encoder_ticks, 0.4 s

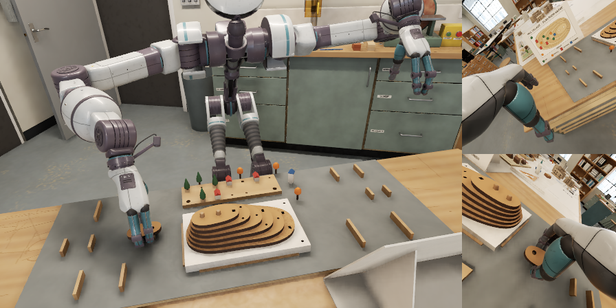R joints 122 61 -90 93 -109 53 -151, 866 -375 822, 0 0 -100, 99 15 0, 50, tips 22 23 153, 30 92 155, 6 93 155. L joints 76 93 -17 122 84 -76 32, 605 474 1041, 0 0 -100, -100 0 0, 119, tips 21 14 152, 30 -130 154, 6 -130 154. Torso joints 281. Base. Camera 1500 -213 1393, -85 10 -51, 15 99 -6
3434,2745,1029,3103,805,2651,328,50,22,23,153,30,92,155,6,93,155,2913,3102,1850,3432,3008,1180,2408,119,21,14,152,30,-130,154,6,-130,154,281,0,0,2048

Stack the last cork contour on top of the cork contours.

3434,2745,1029,3103,805,2651,329,29,22,26,153,30,87,154,6,88,154,2913,3102,1850,3432,3008,1180,2408,119,21,13,152,30,-130,154,6,-130,154,281,0,0,2048
